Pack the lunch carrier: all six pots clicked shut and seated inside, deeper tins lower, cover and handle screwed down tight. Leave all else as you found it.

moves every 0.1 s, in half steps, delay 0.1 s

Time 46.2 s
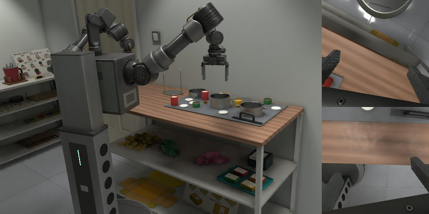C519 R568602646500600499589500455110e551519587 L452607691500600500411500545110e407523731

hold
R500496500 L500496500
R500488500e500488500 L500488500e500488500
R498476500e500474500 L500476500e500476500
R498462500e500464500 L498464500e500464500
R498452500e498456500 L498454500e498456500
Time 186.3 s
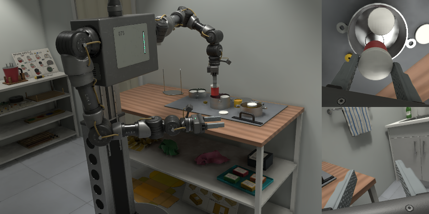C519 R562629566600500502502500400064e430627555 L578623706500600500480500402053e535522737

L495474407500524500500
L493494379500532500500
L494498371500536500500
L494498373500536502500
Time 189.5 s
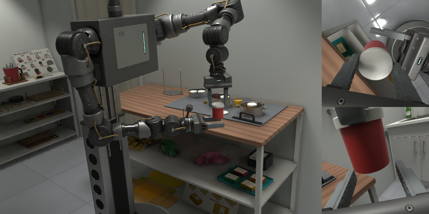C519 R562629566600500502502500400064e430627555 L557610566500600500400500499053e582515615

hold
hold
L500514500
L500528500
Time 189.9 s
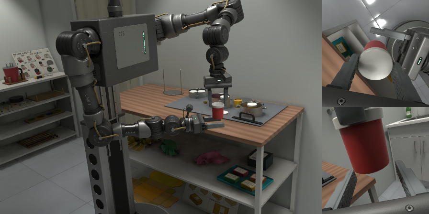C519 R562629566600500502502500400064e430627555 L557611566500600500400500498053e582515615

L500540502
L500540500
L498542502
L498540502e501524494
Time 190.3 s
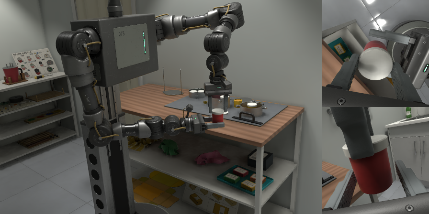C519 R562629566600500502502500400064e430627555 L557619566500600500400500498053e582522613

L498534502
L500524500
hold
L498504500
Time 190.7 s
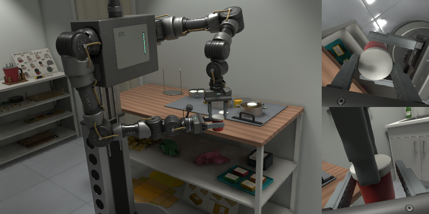C519 R562629566600500502502500400064e430627555 L557625566500600500400500498053e582525613

hold
R498500500500500500476
hold
R500500500
hold
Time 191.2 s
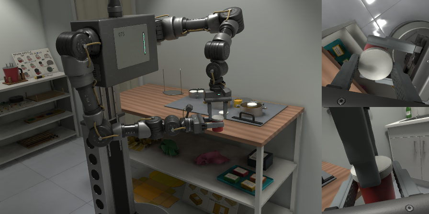C519 R562629566600500502502500400047e430627555 L557625566500600500400500498053e582526612

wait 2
R500500498500500500491 L500494502
L500488502
L500480502
L498476502
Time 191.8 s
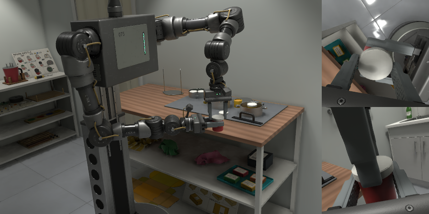C519 R562628567600500502502500400047e430627555 L557624566500600500400500498053e582525613

R498510498 L498474500
L498470500
L500476500
L500492500
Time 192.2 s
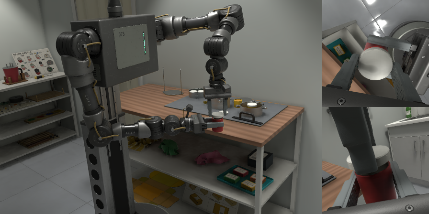C519 R562629566600500502502500400047e430627555 L557620566500600500400500498053e582522613

hold
hold
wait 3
L498500502
hold
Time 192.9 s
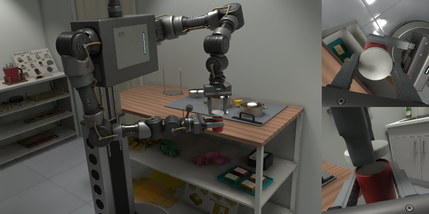C519 R562629566600500502502500400047e430627555 L557619566500600500400500498053e582521613

hold
L500500500
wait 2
L502482504
L505466514500498500500
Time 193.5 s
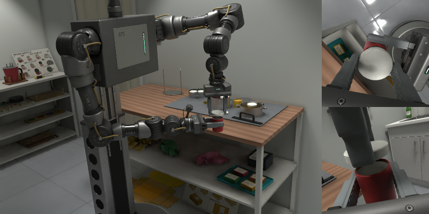C519 R562629566600500502502500400047e430627555 L557618567500600500400500498053e582521614

L516472544500494500500
L529494575500490500500
L543510604500486500500e531500601
L549518617500486500500
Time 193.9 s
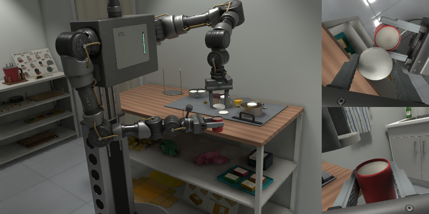C519 R561629566600500502502500400047e430627555 L562615580500600500400500492053e587518628

L551520623500484500500
L549520621500484500500
L547518621500484500500
L549520623502484500500e492516632
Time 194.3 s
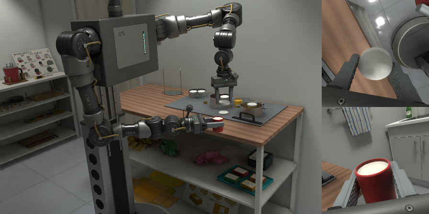C519 R562629566600500502502500400047e430627555 L573620606500600500402500481053e590522657

L551520623502484500500e482514631
L551520623500484500500e471514634
L549520623500486500500
L547522621500486498500e455530620
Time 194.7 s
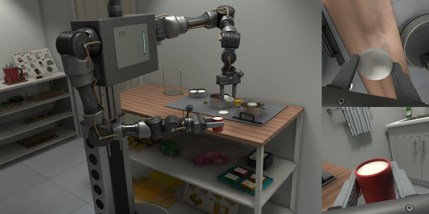C519 R562629566600500502502500400047e430627555 L583624631499600500405499470053e584525685

L549520621500484498500e447534612
L549520621502484500500e446530601
L549518621502484500500
L549520621500484498500
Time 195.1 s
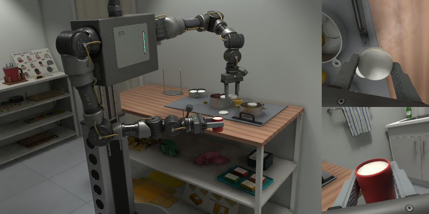C519 R562629566600500502502500400047e430626555 L593628657499600500409499459053e573531706

L549520621500484498500
L549520619500484498500
L547518617502486500500
L546516609502486500500
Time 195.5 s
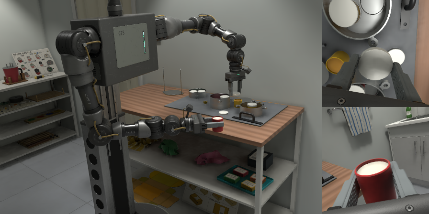C519 R562629566600500502502500400047e430626555 L603632682499600500414499449053e564534717

L540514592500488498500
L531512573500490498500
L521508552
L515506534502496500500
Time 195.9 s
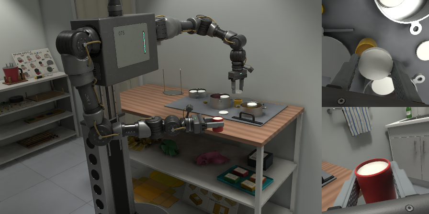C519 R562629566600500502502500400047e430626555 L610635698500600500417499444053e562535719

L506502517
L502500504500498500500
hold
hold
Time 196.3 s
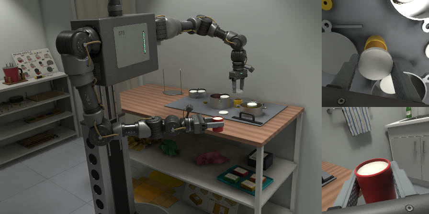C519 R562629566600500502502500400047e430626555 L611636700500600500418500442053e562536719

L500518498
L500536498
L500544498
L500542500
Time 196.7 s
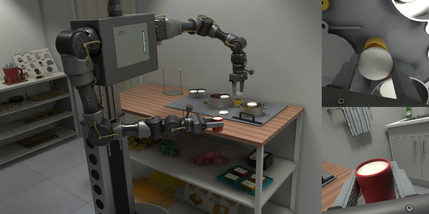C519 R562629566600500502502500400047e430626555 L611641700499600500418500442053e564537717

L498534500
L498526500
L500520498
L500518500
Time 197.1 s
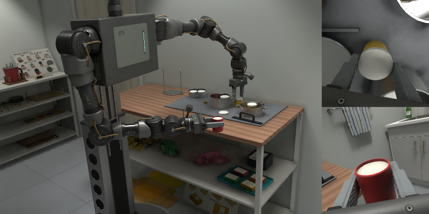C519 R562629566600500502502500400047e430626555 L611648700499600500418500442053e566538715

L500516500
L498516500
L498516500
L498520500
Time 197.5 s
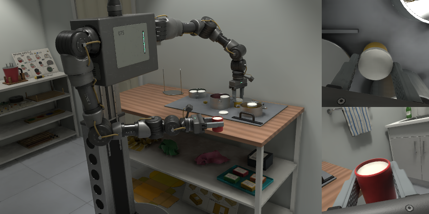C519 R561629566600500502502500400047e430626555 L611649700500600500418500442053e567539714

L500522500
hold
hold
L498502500
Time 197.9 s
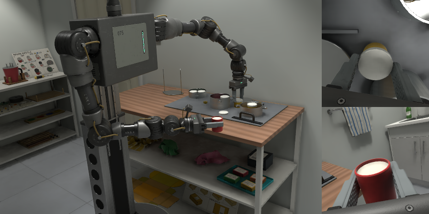C519 R561629566600500502502500400047e430626555 L611650700500600500418500442053e567539713

L498482500
L500460498500502502500
L501440494500506500500
L500432478500516498500
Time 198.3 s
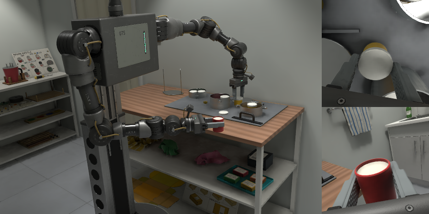C519 R562629567600500502502500400047e430626555 L611643700500600500417500444053e564537716

L504432456500530500500
L513452421500556500500
L522474390500580500500
L524490376500590500500
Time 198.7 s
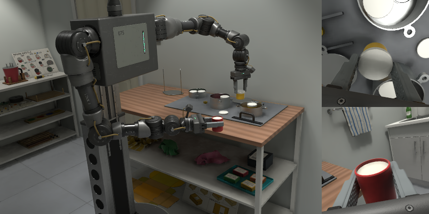C519 R562629567600500502502500400047e430626555 L614633685500600500402500478053e568535713

L519496381500586500500
L513498399500574500500
L511500421500560500500
L509500445500542500500
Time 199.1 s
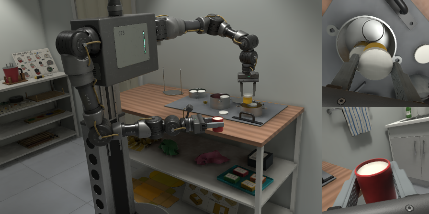C519 R562629566600500502502500400047e430626555 L617633664500600500405500532053e577535700

L506500462498528500500
L502500482
L501500494500504500500
hold
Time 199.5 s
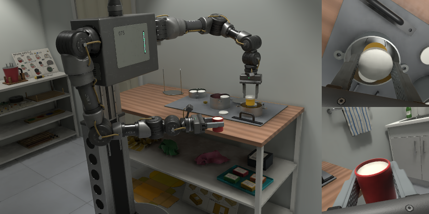C519 R562629566600500502502500400047e430626555 L618633659500600500410500544053e579535696

hold
hold
L500514502
L498530502
L498544500e509514485
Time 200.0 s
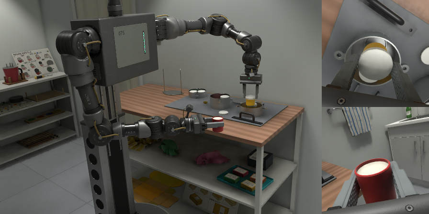C519 R562629566600500502502500400047e430626555 L618635659500600500410500544053e580536695

L500550500
L502546500500500500500
L500538500
L498526500
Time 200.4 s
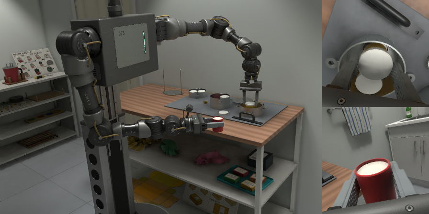C519 R562629566600500502502500400047e430627555 L618645659500600500410500544053e581540692

L498516500
L500510500
L500508500
L498506500
